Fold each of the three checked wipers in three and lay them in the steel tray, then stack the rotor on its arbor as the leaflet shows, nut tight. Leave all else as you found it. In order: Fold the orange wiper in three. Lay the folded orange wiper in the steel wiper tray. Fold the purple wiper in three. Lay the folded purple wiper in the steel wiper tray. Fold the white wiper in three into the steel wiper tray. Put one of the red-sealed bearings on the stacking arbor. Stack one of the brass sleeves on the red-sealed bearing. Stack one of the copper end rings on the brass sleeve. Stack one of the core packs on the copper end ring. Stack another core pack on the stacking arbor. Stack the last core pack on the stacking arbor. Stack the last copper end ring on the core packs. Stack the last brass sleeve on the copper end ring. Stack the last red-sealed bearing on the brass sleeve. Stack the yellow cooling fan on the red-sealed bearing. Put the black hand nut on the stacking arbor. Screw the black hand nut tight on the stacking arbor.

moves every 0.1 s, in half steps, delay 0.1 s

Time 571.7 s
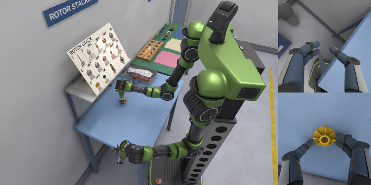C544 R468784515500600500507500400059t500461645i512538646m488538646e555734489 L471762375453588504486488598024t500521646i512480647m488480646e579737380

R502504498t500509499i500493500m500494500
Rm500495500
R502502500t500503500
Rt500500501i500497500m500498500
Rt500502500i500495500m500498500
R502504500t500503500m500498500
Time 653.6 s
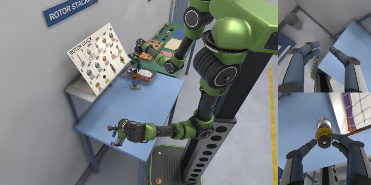C544 R494741558500600500568500573040t500471646i512527646m488527647e562685505 L471713376453588504486488598024t500521646i512480647m488480646e579688380

hold
hold
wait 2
Rt500506500i500495500m500494500
hold
Rt500506500i500495500m500494500
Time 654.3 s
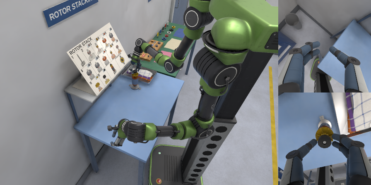C544 R495741558500600499565501576038t500472646i512527646m488527647e562685506 L471713376453588504486488598024t500521646i512480647m488480646e579688380

Rt500501499i500495500m500494499
Ri500495500m500494500
Rt500502499i500499500m500499500
Rt500506499i500498499m500497499
R500498498t500510498i500496499m500495498
hold
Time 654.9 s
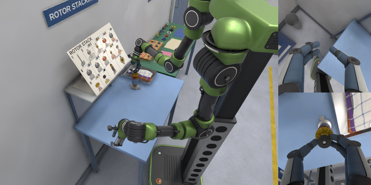C544 R495741558500600499565501576029t500475646i512521647m488521647e562685506 L471713376453588504486488598024t500521646i512480647m488480646e579688380

Ri500496499
hold
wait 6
R502498500500510500500
R502498500500534500500
R502498498502558500500
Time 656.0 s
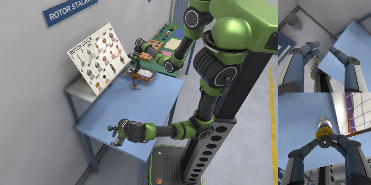C544 R494741558500600499566501576028t500476646i512521647m488521647e562685506 L471713376453588504486488598024t500521646i512480647m488480646e579688380

R502498498502564500500
R502498498500546500500
hold
R502498498500510502500
hold
